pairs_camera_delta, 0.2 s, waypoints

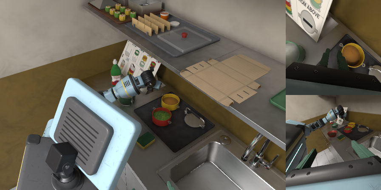R 31 315 738, -19 -36 91, 98 -15 14, 110. L 77 -46 1439, 23 24 94, 92 25 -29, 24. Base. Camera 1037, 0 -76 -65

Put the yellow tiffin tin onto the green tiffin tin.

R: position x=+0 y=+0 z=+0 | L: position x=+30 y=+22 z=+5 rotation rx=-2.2 ry=+1.6 rz=+2.0 | base forward=+0 left=+0 turn_left=+0.0
